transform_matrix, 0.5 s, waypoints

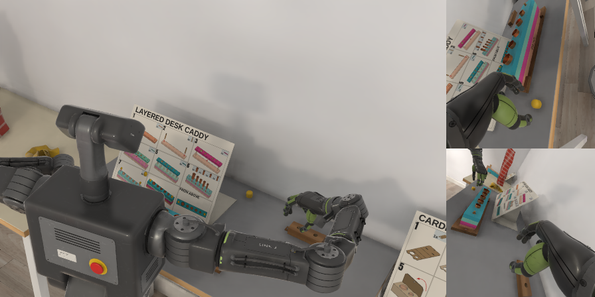R 438 -398 174, 12 33 -94, 46 81 35, 50, tips 15 14 125, 24 80 126, 7 79 126, -10 40 66, -21 39 59. L 350 204 68, 15 7 -99, -50 87 -2, 54, tips 15 -12 124, 24 -81 125, 6 -81 125, -10 -40 66, -22 -39 60. Base. Camera -853 -616 1300, 78 28 -57, 36 -93 4
right matrix: -0.878 0.464 0.120 0.438 0.476 0.814 0.332 -0.398 0.057 0.348 -0.936 0.174; gripper: 0.050; thumb: 0.015 0.014 0.125; index: 0.024 0.080 0.126; middle: 0.007 0.079 0.126; ring: -0.010 0.040 0.066; little: -0.021 0.039 0.059
left matrix: -0.854 -0.496 0.154 0.350 -0.492 0.868 0.065 0.204 -0.166 -0.020 -0.986 0.068; gripper: 0.054; thumb: 0.015 -0.012 0.124; index: 0.024 -0.081 0.125; middle: 0.006 -0.081 0.125; ring: -0.010 -0.040 0.066; little: -0.022 -0.039 0.060
base: 0.000 0.000 0.000

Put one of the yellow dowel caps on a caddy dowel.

right matrix: -0.878 0.464 0.120 0.438 0.476 0.814 0.332 -0.398 0.056 0.348 -0.936 0.175; middle: 0.007 0.080 0.125; little: -0.021 0.040 0.059
left matrix: -0.854 -0.497 0.155 0.349 -0.493 0.868 0.067 0.204 -0.168 -0.019 -0.986 0.056; gripper: 0.045; thumb: 0.015 -0.017 0.124; index: 0.024 -0.076 0.125; middle: 0.007 -0.076 0.125; little: -0.021 -0.039 0.060
